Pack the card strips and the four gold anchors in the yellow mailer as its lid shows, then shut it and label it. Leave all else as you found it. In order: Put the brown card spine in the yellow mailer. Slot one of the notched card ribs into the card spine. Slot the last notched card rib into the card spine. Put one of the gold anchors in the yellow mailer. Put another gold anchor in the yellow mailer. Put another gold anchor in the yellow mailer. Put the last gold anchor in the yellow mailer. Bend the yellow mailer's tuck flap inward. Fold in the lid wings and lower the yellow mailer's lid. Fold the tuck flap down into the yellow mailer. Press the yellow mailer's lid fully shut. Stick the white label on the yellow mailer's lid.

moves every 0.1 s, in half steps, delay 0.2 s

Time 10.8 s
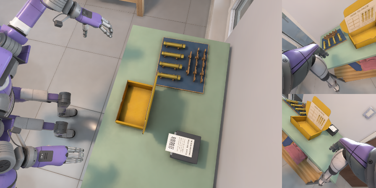C571 R420683251500600500600500501096t515488623i521606624m504606625r487607622e359674198 L442678380500600500400500499096t515512623i521394624m504394625r487393622e379667433

hold
R500496500 L500496500
R500488500e504494502 L500486500e507500496
R497474500e507486502 L497474500e510496494
R497462500e512482505 L497464500e513490491
R498466501e514484504 L499466498e511488491
R500478500e508488503 L500478500e508490493
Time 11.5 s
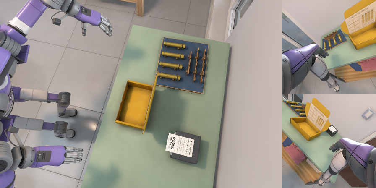C571 R420679251500600500600500501096t515488623i521606624m504606625r487607622e359673198 L442674380500600500400500499096t515512623i521394624m504394625r487393622e380666432

R502486499e501492502 L501486502e503492497
R500488500e500492500 L500488500e502492499
R500488500e500492503 L500488500e500492500
R500486500e500492503 L500486500e502490499
R500478500e501482502 L500478500e500484494
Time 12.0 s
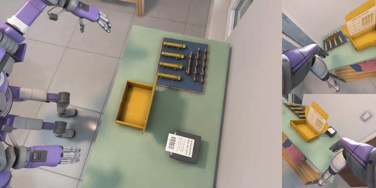C571 R419674251500600500600500501096t515488623i521606624m504606625r487607622e361670199 L441668380500600500400500499096t515512623i521394624m504394625r487393622e381663431

R500468500499500498500e503474503 L500466500e502478493
R500466500e503472503 L500466500502500499500e500476494
R500466500e504474505 L500466500e500476494
R500464500e503470503 L500464500e500472494
R501458502e504466505 L500456500e502466493
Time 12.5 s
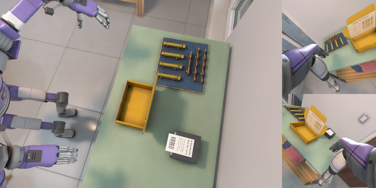C571 R419667251501600499600499501096t515488623i521606624m504606625r487607622e362664200 L441661380501600501400501499096t515512623i521394624m504394625r487393622e382659429

R501454502e504462505 L500456500e502464493
R500454500e504462505 L502456499e502464493
R500456500e503462503 L502456499e502464493
R500462500e503468503 L500460500e502468493
R500462500e504472505 L500462500e500472494
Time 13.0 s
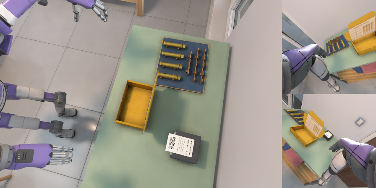C571 R419656251501600499600499501096t515488623i521606624m504606625r487607622e363655201 L442650380501600501400501499096t515512623i521394624m504394625r487393622e382650427

R500462500e503468503 L500462500e499470496
R500462500e500468503 L500462500e500468494
R500456500e504464505 L500456500e502466493
R500458500e501464504 L500458500e502466493
R500458500e501464504 L500458500e502466493
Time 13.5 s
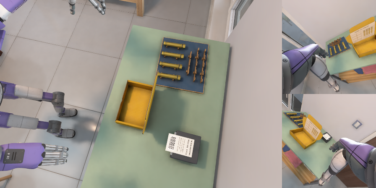C571 R419645251501600499600499501096t515488623i521606624m504606625r487607622e364647202 L441640380501600501400501499096t515512623i521394624m504394625r487393622e383642426

R500460500e502466506 L500460500e501468492
R501462502e498464504 L502464499e499468493
R503472500e494468502 L503472500e498474494
R503486500501500502500 L503486500498500501500e500488494
Le505502493
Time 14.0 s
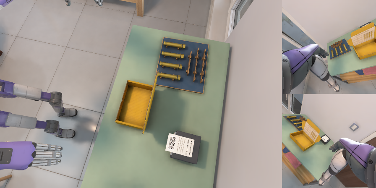C571 R420635251501600500600499501096t515488623i521606624m504606625r487607622e365637203 L442629380501600501400501499096t515512623i521394624m504394625r487393622e383633424

R500500500
L500498500
hold
hold
hold
B503503497
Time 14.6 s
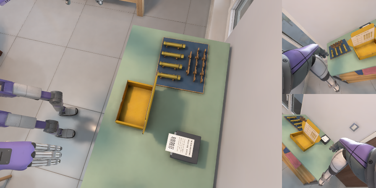C571 R420634251500600500600500501096t515488623i521606624m504606625r487607622e364635203 L442629380500600500400500499096t515512623i521394624m504394625r487393622e384632422

B507508492
B512513486
B517518480
B521523475
B525527470
B529530467
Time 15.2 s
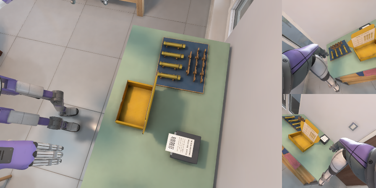C571 R421634252500600500600500498096t515488623i521606624m504606625r487607622e364635206 L448628380500600500400500503096t515512623i521394624m504394625r487393622e392632425

B532533463
B534535461
B535537459
B536537458
B536537458
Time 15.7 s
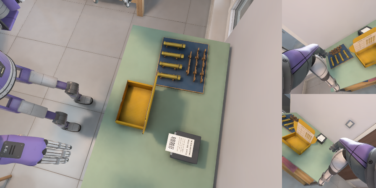C571 R428634254500600500599500486096t515488623i521606624m504606625r487607622e365635216 L470628378500600500401500515096t515512623i521394624m504394625r487393622e419632429

B535537459
B534536461
B532534462
B530531465
B526527469
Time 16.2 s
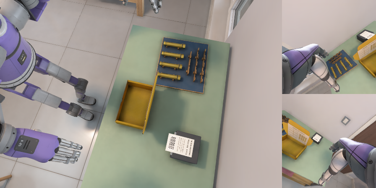C571 R435634256500600500596500471096t515488623i521606624m504606625r487607622e368635228 L495629373500600500404500529096t515512623i521394624m504394625r487393622e452632431

B522523474
B518519479
B513514485
B508509490
hold
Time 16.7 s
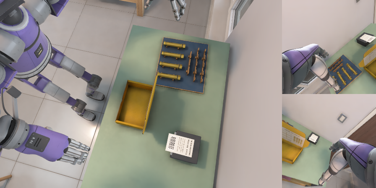C571 R441634257500600500592500461096t515488623i521606624m504606625r487607622e371635236 L513629366500600500408500539096t515512623i521394624m504394625r487393622e476632428

hold
hold
hold
hold
hold
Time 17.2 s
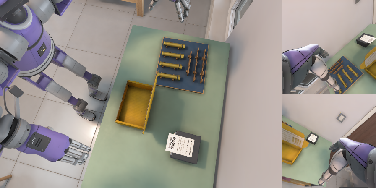C571 R441634257500600500592500460096t515488623i521606624m504606625r487607622e371635237 L515628365500600500409500541096t515512623i521394624m504394625r487393622e480632428

Lr500502500
Li501500500m501500500r500520501
Li502500500r501552487
Li502500500m502500500r502562457
Lr502542447
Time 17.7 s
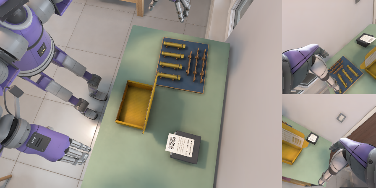C571 R442634257500600500592500460096t515488623i521606624m504606625r487607622e371635237 L515628365500600500409500541096t515512623i521394624m504394625r488399622e480632428

Lr502514461
Lr501502486
Lr500500494
L502504499t500497501i501506501m500503500r500500497
L510520499500498500500t500492501i501511501m500508500e495504515
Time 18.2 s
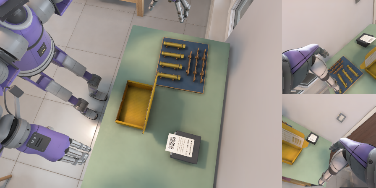C571 R442634257500600500592500460096t515488623i521606624m504606625r487607622e371635237 L515628365500600500409500541096t515512623i523394624m506394625r490460569e480632428

L521544500499496498500t500488501i500514501m500512500e491510523
L534568502500494497500t500488500i500512500m500512500e488526532
L542586503500494497500t500489500i500511500m500512500
L547596502499494496500t500488500i500511500m500512500
L548598501497492497500t500486500i500512500m500512500
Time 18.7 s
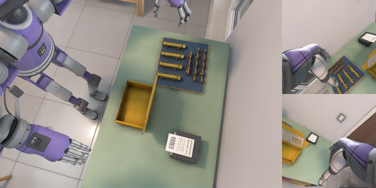C571 R442634257500600500592500460096t515488623i521606624m504606625r487607622e371635237 L519637365501600500408501539078t515500624i524409626m506405625r490460566e479634432

L547596499499492496500t500488500i500512500m500512500
L548598501499492496500t500489500i500511500m500512500
L547598502499494496500t500490500i500506500m500511500
L547600502499492496500i500504500m500505500
L548598501499492496500t500497500m500503500
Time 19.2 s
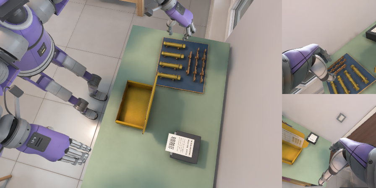C571 R442634257500600500592500460096t515488623i521606624m504606625r487607622e371635237 L532661365504600499406504533042t515483624i524427626m506424625r490460566e476646435

L548596501499492496500i500502500
L548600501499494496500t500495499i500503499m500504499r500500498
L545596500498494494500t500499500i500499500m500501500r500500499
L547598499498492494500i500499500r500500501
L547594499499492496500r500500501
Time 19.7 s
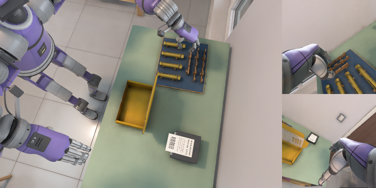C571 R442634257500600500592500460096t515488623i521606624m504606625r487607622e371635237 L544687365507600499404507527029t515476624i524432625m506431625r490460566e474656433

L540582500499494496500
L530562501499496496500
L516532500
L507512499500498500500
L502500499
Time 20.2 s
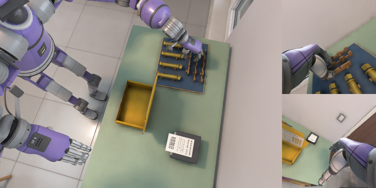C571 R442634257500600500592500460096t515488623i521606624m504606625r487607622e371635237 L555709366510599498403510521029t515475624i524431625m506432625r490460566e473665426

hold
hold
hold
L499512498t500495500i500505500m500505500
L497526497
L497534497499500498500t500495500i500505500m500505500
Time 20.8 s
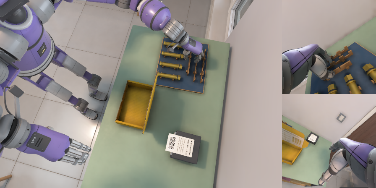C571 R442634257500600500592500460096t515488623i521606624m504606625r487607622e371635237 L556710365510599498403510520029t515475624i524431625m506432625r490460566e473665425

L500530500t500496500i500505500m500505500
L500526500t500496500i500505500m500505500
L500522500t500496500i500505500m500505500
L500514500t500496500i500506500m500505500
Lt500496500i500506500m500505500
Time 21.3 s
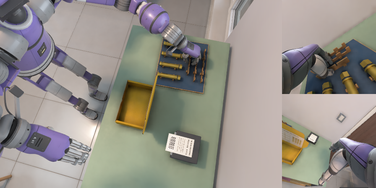C571 R442634257500600500592500460096t515488623i521606624m504606625r487607622e371635237 L555717365511599497403511520014t515468624i524439626m506439625r490460566e472668424

Lt500495500i500506500m500505500
Lt500495500i500505500m500505500
Lt500497500m500504500
L500496500t500494498i499504498m500502498r500500499
L500476500t501488495i498506497m500505496r500500497e507484505
